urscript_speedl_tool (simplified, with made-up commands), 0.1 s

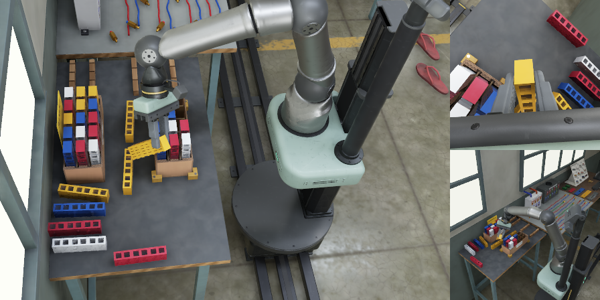R -60 1077 777, 12 86 -50, -62 -33 -72, 22. Base. Camera 2093, 8 81 57, 100 -9 0

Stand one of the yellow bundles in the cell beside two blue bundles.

speedl(in_tool([-0.016, -0.037, -0.134, -0.16, 0.36, 0.52]), a=5)
rq_move(217)
set_base([0.000, 0.000, 0.00])
